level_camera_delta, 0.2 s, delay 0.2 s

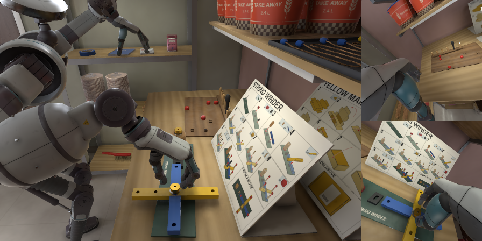R -29 413 442, 1 100 0, 99 -1 -11, 35, tips 22 30 153, 34 85 155, 9 85 154. L -248 203 1147, 0 100 0, -91 0 -41, 119, tips 21 14 152, 30 -130 154, 6 -130 154. Camera 1406, -1 47 88, 100 2 0

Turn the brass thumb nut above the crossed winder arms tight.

R500517503500500500499t500501500i500500500m500500500 L500500500
